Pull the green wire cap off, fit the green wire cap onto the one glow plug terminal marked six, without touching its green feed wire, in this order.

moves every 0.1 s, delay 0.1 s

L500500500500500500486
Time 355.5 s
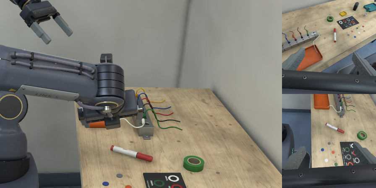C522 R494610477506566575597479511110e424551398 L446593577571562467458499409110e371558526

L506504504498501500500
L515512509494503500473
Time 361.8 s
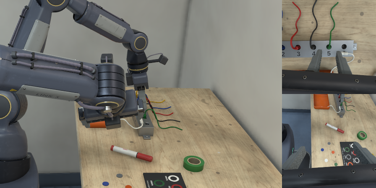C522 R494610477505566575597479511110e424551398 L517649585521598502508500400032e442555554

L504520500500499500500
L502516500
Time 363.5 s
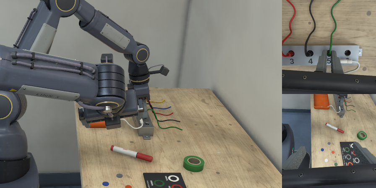C522 R494610477505566575597479511110e424551398 L519659585521598502508500400009e448558555

L499494500
L499492500
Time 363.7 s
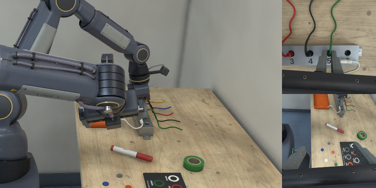C522 R494610477505566575597479511110e424551398 L519659585520598501508500400009e448558555

L499491500
L499490500
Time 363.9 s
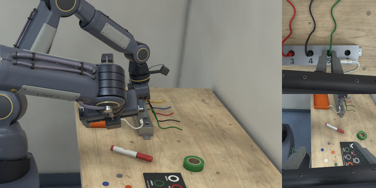C522 R494610477505566575597479511110e424551397 L519658585520598501508500400009e448558555

hold
hold
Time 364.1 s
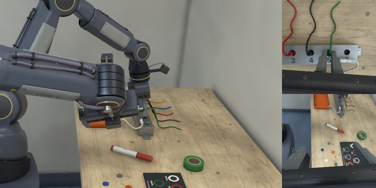C522 R494610477505566575597479511110e424551397 L519656585521598501508500400009e447557555

L499500499
L499501499500500500500
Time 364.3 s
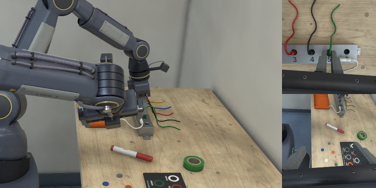C522 R494610477505566575597479511110e424551398 L519656585521598502508500400009e447557555

hold
L499499499
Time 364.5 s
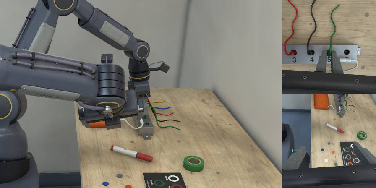C522 R494610477505566575597479511110e424551398 L519656585521598502508500400009e447557555

L499495499
L499491499
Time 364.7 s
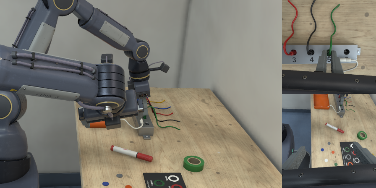C522 R494610477505566575597479511110e424551398 L519656585521598502509500400009e447557555

L499489500
L499490500
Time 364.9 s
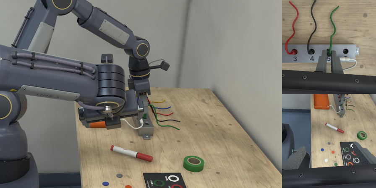C522 R494610477505566575597479511110e424551398 L519654585521598502508500400009e446556555

hold
L499497499
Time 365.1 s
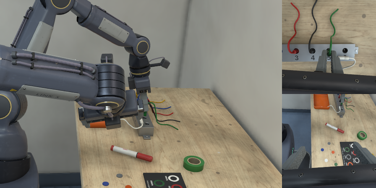C522 R494610477505566575597479511110e424551398 L519652585521598502509500400009e445556554

hold
L499499500
L499499499
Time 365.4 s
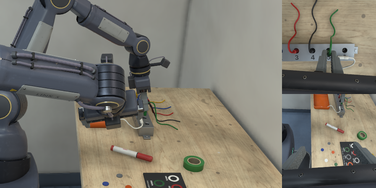C522 R494610477505566575597479511110e424551398 L519652585521598502508500400009e445556554

L500497495
L501495489
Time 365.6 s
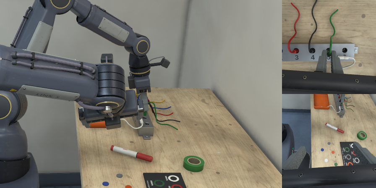C522 R494610477505566575597479511110e424551398 L519652585521598502509500400009e445556554

L502496483
L502499479
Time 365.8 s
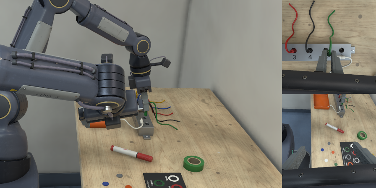C522 R494610477505566575597479511110e424551398 L519651582521598502509500400009e444555554

L503502480
L502504483
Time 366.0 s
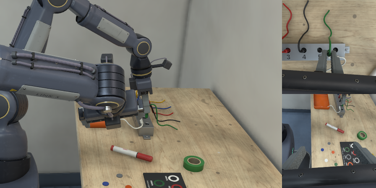C522 R494610477505566575597479511110e424551398 L520651577521598502509500400009e444555552

L500506490
L500506496
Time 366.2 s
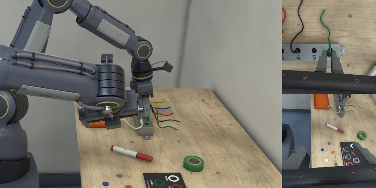C522 R494610477505566575597479511110e424551398 L521652574521598502508500400009e445555551

hold
hold
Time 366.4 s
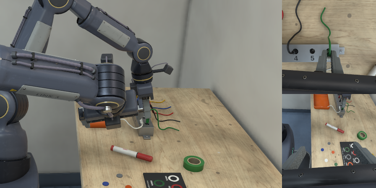C522 R494610477505566575597479511110e424551398 L521653574521598502508500400009e445555551

hold
L498502500
L498505500
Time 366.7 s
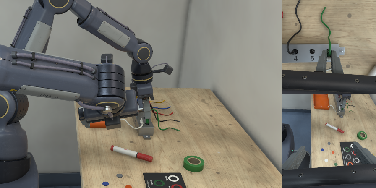C522 R494610477505566575597479511110e424551398 L521653574521598502508500400009e445555551

L499505500
L500503500
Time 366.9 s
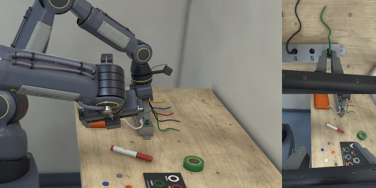C522 R494610477505566575597479511110e424551398 L521655574521598502509500400009e446555551

L499503500
L499503499
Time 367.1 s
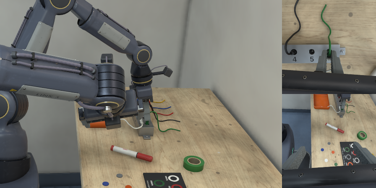C522 R494610477505566575597479511110e424551398 L521656574521598502509500400009e446555551

L499503499
L499503500
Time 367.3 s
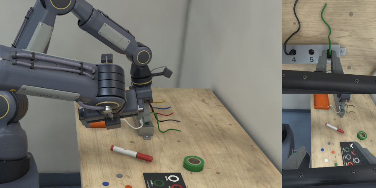C522 R494610477505566575597479511110e424551398 L521656574521598502509500400009e447556551

hold
hold
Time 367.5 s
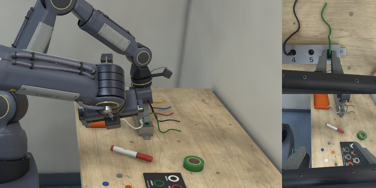C522 R494610477505566575597479511110e424551398 L521657574521598502509500400009e447556551

L499503500
L499506500
L499507500
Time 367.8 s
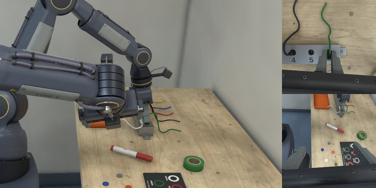C522 R494610477505566575597479511110e424551398 L521657574521598502508500400009e447556551

L499507500
L499509500
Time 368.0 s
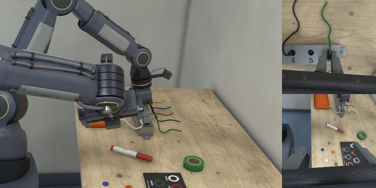C522 R494610477505566575597479511110e424551398 L521658574521598502508500400009e447556551

L499510500
hold
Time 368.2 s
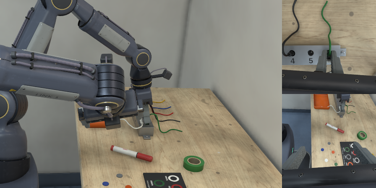C522 R494610477506566575597479511110e424551398 L521658574522598502508500400009e448556551

L498506500
hold
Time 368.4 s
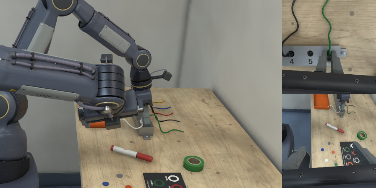C522 R494610477505566575597479511110e424551398 L521659574522598502508500400009e448556551

hold
L498504500
L498501500
L498499500
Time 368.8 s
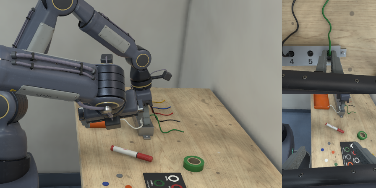C522 R494610477505566575597479511110e424551398 L521659574522598502508500400009e448556551

L499497500
hold
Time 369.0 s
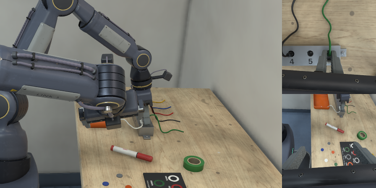C522 R495610477505566575597479511110e424551398 L521659574521598502508500400009e448556551

hold
L499498500
L499499500500499500519
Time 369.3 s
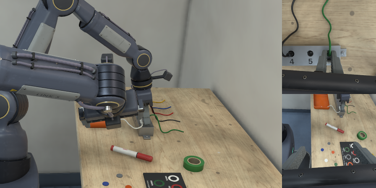C522 R494610477505566575597479511110e424551398 L521659574521598502508500400009e448556551

hold
hold
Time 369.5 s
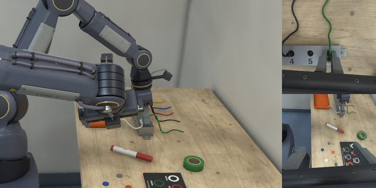C522 R494610477505566575597479511110e424551398 L521659574521598502509500400009e448556551

hold
hold
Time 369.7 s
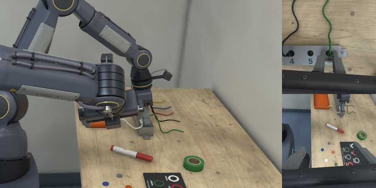C522 R494610477505566575597479511110e424551398 L521659574521598502509500400023e448556551

hold
L499498499
L498491499
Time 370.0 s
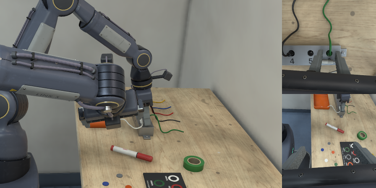C522 R494610477505566575597479511110e424551398 L521659574521598502509500400028e448556551

L497483500
L494472500
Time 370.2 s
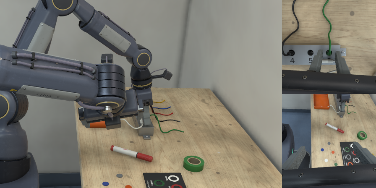C522 R494610477505566575597479511110e424551398 L521657574521598502509500400028e447556551

L492465499
L490460499
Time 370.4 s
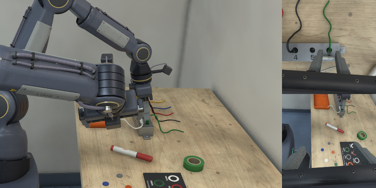C522 R494610477505566575597479511110e424551398 L520652574521598502509500400028e444554551

L489460499
L491465499
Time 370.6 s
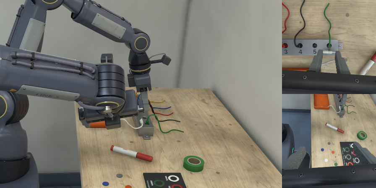C522 R494610477505566575597479511110e424551398 L518643574521598502509500400028e438552551

L493473499
L496485499
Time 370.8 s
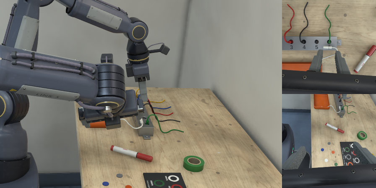C522 R494610477505566575597479511110e424551398 L516635574521598502509500400028e433551551

hold
hold
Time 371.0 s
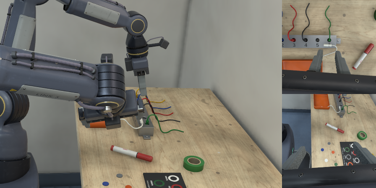C522 R494610477505566575597479511110e424551398 L515632574521598502509500400028e431551551

hold
hold
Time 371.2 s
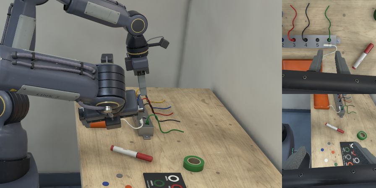C522 R494610477505566575597479511110e424551398 L515632573521598502509500400028e431551551

hold
hold
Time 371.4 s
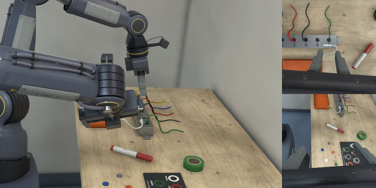C522 R494610477505566575597479511110e424551398 L515632573521598502509500400028e431551551

hold
hold
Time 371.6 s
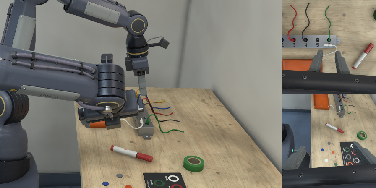C522 R494610477505566575597479511110e424551398 L515632573521598502509500400028e431551551

hold
hold
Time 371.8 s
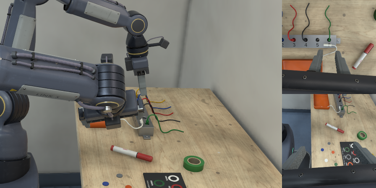C522 R494610477505566575597479511110e424551398 L515632573521598502509500400028e431551551

done
